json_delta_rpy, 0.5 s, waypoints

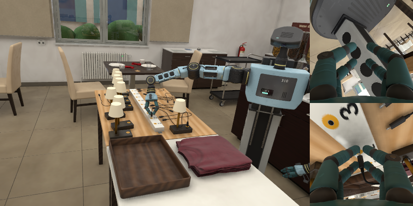R 292 -714 863, 39 28 -88, -28 94 17, 4, tips 19 -10 131, 19 10 131, -19 12 132, -19 -12 132. L -26 223 477, -10 -77 -63, 66 -53 53, 17, tips 19 17 131, 19 -17 131, -19 -16 131, -19 17 131. Base. Camera 1579 -200 1465, -87 -34 -36, -38 92 7

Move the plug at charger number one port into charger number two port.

{"right": {"position": {"x": 0.7, "y": 0.4, "z": -5.9}, "rotation": {"roll": -0.1, "pitch": 0.0, "yaw": 0.0}, "thumb": {"thumb_x": 0.0, "thumb_y": -0.1, "thumb_z": 0.0}, "index": {"index_x": 0.0, "index_y": 0.1, "index_z": 0.0}, "middle": {"middle_x": 0.0, "middle_y": -27.0, "middle_z": -15.0}, "ring": {"ring_x": 0.0, "ring_y": 29.1, "ring_z": -17.0}}, "left": {"position": {"x": 0.1, "y": 0.1, "z": -0.2}, "rotation": {"roll": 0.0, "pitch": 0.1, "yaw": 0.0}, "grip": 0.16, "thumb": {"thumb_x": 0.0, "thumb_y": -0.4, "thumb_z": -0.5}, "index": {"index_x": 0.0, "index_y": -0.6, "index_z": -0.5}, "middle": {"middle_x": 0.0, "middle_y": -0.3, "middle_z": 0.1}, "ring": {"ring_x": 0.0, "ring_y": -0.2, "ring_z": 0.0}}, "base": {"forward": -0.1, "left": 0.1, "turn_left": 0.0}}
